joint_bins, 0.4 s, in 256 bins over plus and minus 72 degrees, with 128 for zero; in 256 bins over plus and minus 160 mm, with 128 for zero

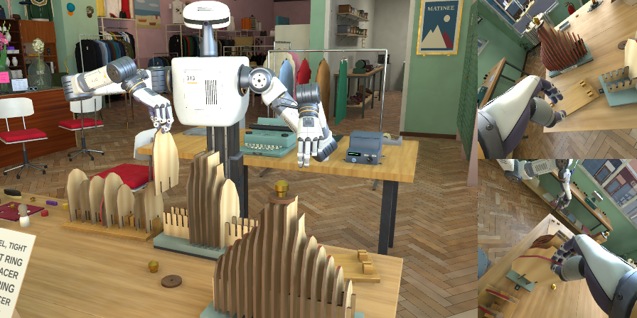R joints 87 35 -76 102 107 -65 -23, 487 -9 386, -3 7 -100, 4 100 7, 2, tips 15 41 124, 22 59 126, 5 57 125, -10 40 67, -22 39 60. L joints 4 43 26 125 44 -100 14, 440 440 292, 0 0 -100, -98 -17 0, 23, tips 15 -28 124, 23 -66 126, 6 -66 125, -10 -40 66, -21 -39 59. Torso joints 769. Base. Camera 1703 600 637, -93 -27 -26, -28 96 -1

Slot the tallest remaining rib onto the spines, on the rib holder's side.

123 115 123 119 122 140 127 0 128 128 128 128 128 128 128 128 128 128 128 128 128 128 128 128 128 128 128 128 128 128 61 128 128 128 128 128 128 128 128 128 128 128 128 128 128 128 127 128 128 128
